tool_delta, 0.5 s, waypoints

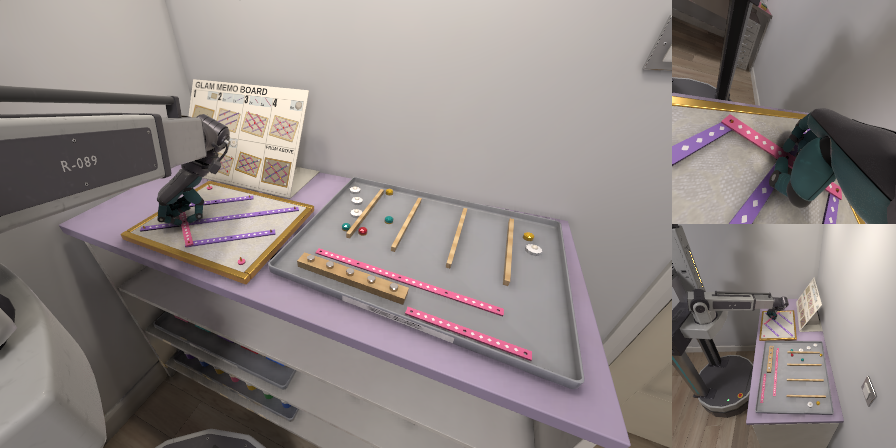R -374 438 611, 5 99 -10, -88 0 -47, 0, tips 18 35 104, 19 60 104, 7 33 76, -8 29 69, -18 31 61. Base. Camera 458, -1 58 81, 100 1 0

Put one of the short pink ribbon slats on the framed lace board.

R500500500500500500505t500495500i499506501m500501502r500501502l501500500 B500500500
